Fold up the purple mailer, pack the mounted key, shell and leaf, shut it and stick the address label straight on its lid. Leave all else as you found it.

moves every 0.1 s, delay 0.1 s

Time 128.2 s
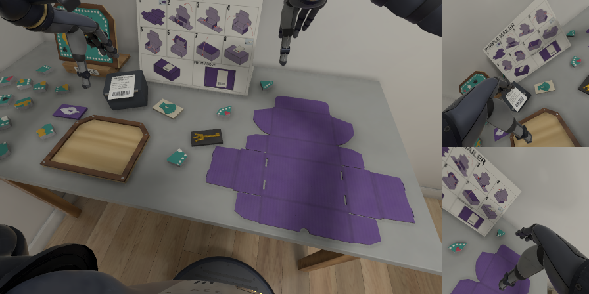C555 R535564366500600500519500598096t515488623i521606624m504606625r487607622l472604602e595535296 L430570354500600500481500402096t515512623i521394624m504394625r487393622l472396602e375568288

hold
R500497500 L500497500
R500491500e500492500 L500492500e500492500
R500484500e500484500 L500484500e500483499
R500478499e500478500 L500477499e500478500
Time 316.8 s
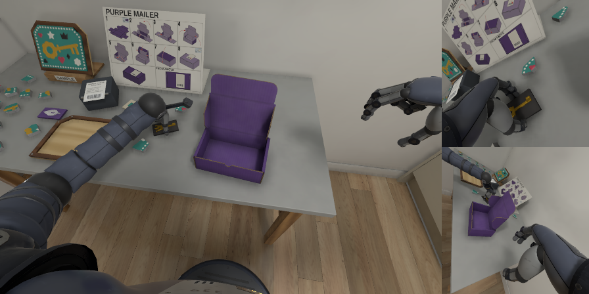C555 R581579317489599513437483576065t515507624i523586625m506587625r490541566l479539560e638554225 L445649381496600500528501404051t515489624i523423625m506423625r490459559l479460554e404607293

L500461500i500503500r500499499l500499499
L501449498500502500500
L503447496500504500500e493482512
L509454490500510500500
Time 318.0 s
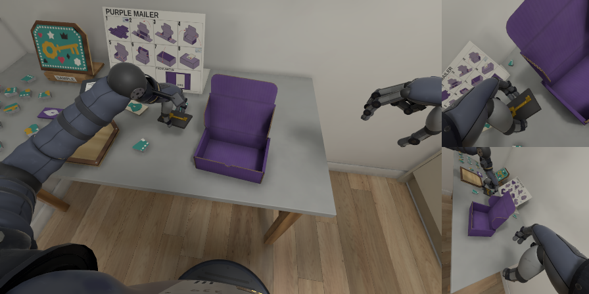C555 R581579317489599513437483576065t515507624i523586625m506587625r490541566l479539560e638554225 L465616360497600503456501410051t515489624i524423626m506423625r490458558l478459553e393597294

L524499474500527500500
L524498474500527499500
L525498473499527499500
L525499473499528500500
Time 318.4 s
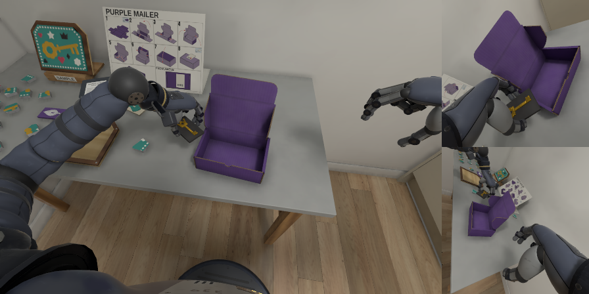C555 R581579317489599513437483576065t515507624i523586625m506587625r490541566l479539560e638554225 L476615348499600504423502436051t514489624i524423626m506423625r490458558l478459553e392596294

L525499474500528500500
L524499474500527499500
L524498473499527499500
L524498474499527500500
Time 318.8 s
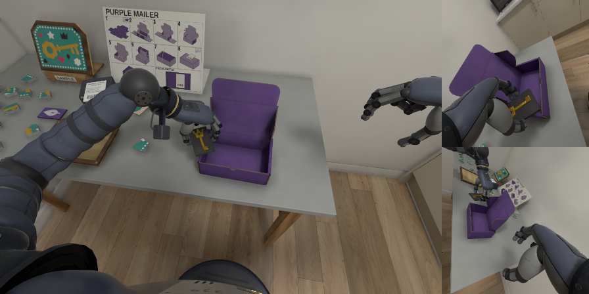C555 R581579317489599513437483576065t515507624i523586625m506587625r490541566l479539560e638554225 L487615336501600504404502473051t514489624i524423626m506423625r490458558l478459553e396596297

L525499474500527500500
L519499480500521500500
L508499491500510500500
L501500498
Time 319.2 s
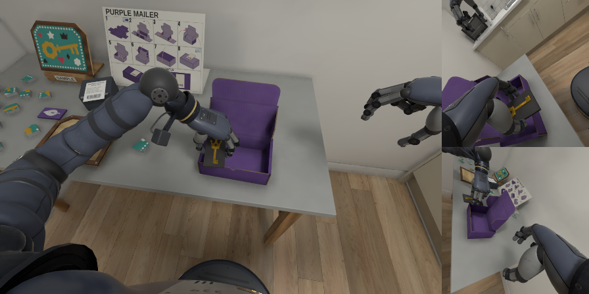C555 R581579317489599513437483576065t515507624i523586625m506587625r490541566l479539560e637554225 L496614327502600504400501508051t514489624i524423626m506423625r490458558l478459553e404598302

hold
hold
hold
L516506509500502501500
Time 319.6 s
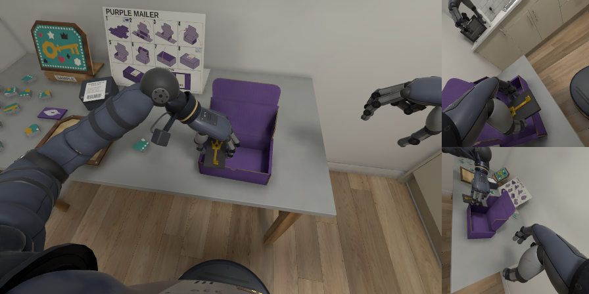C555 R581579317489599513437483576065t515507624i523586625m506587625r490541566l479539560e638554225 L496615326502600503400502508051t514489624i524423626m506423625r490458558l478459553e404598303

L531513517500504501500t501492500
L537515521501505502500
L536516520502505502500
L533520518502504501500
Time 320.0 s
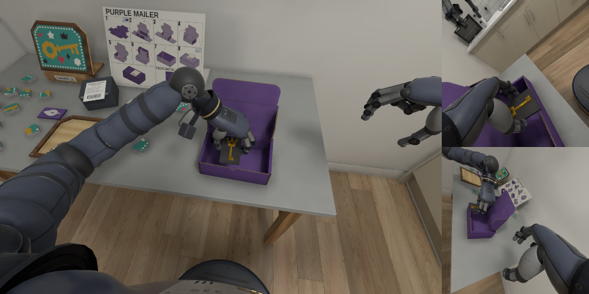C555 R581579317489599513437483576065t515507624i523586625m506587625r490541566l479539560e638554225 L508620334499600504401499514051t515489624i524423626m506423625r490458558l478459553e416599308

L528525515501503501500
L517533510501502500500
L507537505501501500500
L501525501
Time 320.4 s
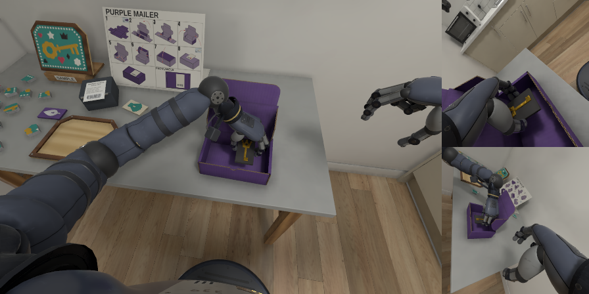C555 R581579317489599513437483576065t515507624i523586625m506587625r490541566l479539560e637554225 L519633339498600505402497519051t515489624i524423626m506423625r490458558l478459553e428602311

hold
hold
hold
hold
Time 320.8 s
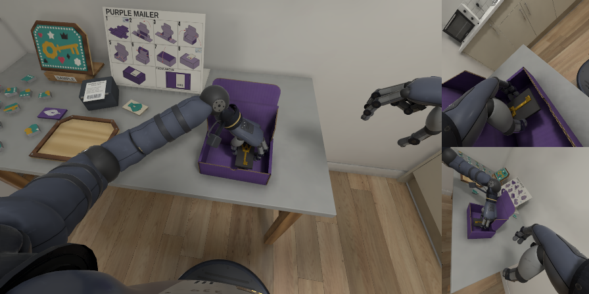C555 R581579317489599513437483576065t515507624i523586625m506587625r490541566l479539560e638554225 L519637339498600505402497519051t515489624i524423626m506423625r490458558l478459553e428604309

hold
L500514499
L500526499
L500523499
L500513500
